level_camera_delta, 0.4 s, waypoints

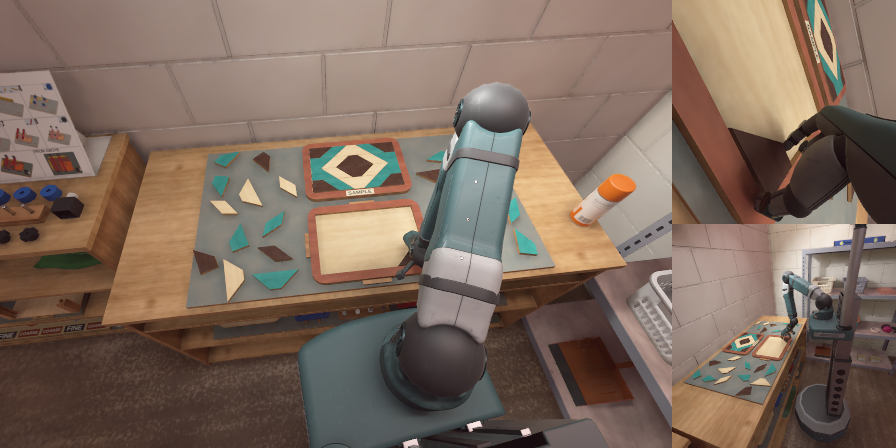R 257 866 443, 41 91 0, -27 12 96, 41, tips 15 10 124, 15 87 125, 6 44 64. Base. Head -13 57. Camera 906, 0 84 54, 100 0 0

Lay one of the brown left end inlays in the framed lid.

R501500496500500500501t500498500i500499500m500499510 B500500500
